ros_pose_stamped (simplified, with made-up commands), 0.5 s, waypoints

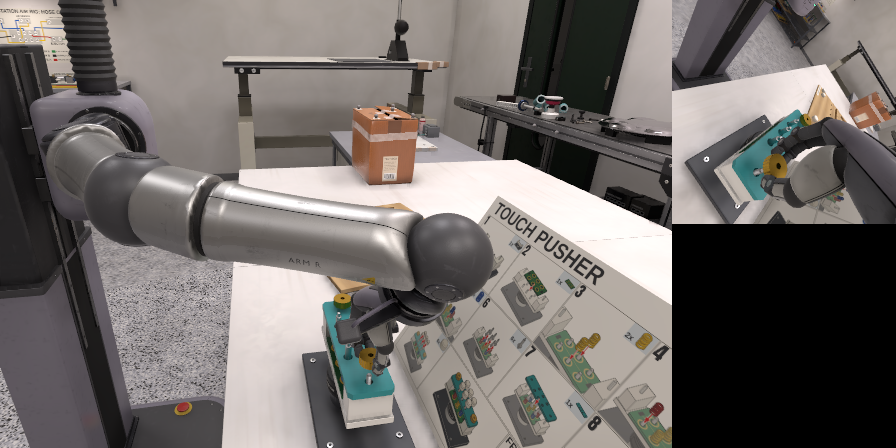R 420 -460 887, 1 1 -100, -17 99 1, 20, tips 12 23 104, 20 55 105, 5 55 105, -9 36 47. Base. Camera 300 -837 1220, 18 90 -39, 98 -19 2
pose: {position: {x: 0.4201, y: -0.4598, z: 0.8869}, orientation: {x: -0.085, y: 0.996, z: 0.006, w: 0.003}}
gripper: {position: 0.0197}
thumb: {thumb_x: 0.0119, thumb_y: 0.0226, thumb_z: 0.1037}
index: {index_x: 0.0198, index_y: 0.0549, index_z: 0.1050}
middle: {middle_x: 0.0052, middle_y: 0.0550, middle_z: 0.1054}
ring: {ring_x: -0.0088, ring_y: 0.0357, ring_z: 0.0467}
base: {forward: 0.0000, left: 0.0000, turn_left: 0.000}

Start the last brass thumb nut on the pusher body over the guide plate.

pose: {position: {x: 0.4193, y: -0.4603, z: 0.8817}, orientation: {x: -0.085, y: 0.996, z: 0.003, w: 0.002}}
gripper: {position: 0.0050}
thumb: {thumb_x: 0.0136, thumb_y: 0.0351, thumb_z: 0.1003}
index: {index_x: 0.0187, index_y: 0.0481, index_z: 0.1032}
middle: {middle_x: 0.0050, middle_y: 0.0481, middle_z: 0.1029}
ring: {ring_x: -0.0088, ring_y: 0.0354, ring_z: 0.0475}
base: {forward: 0.0001, left: 0.0000, turn_left: 0.000}
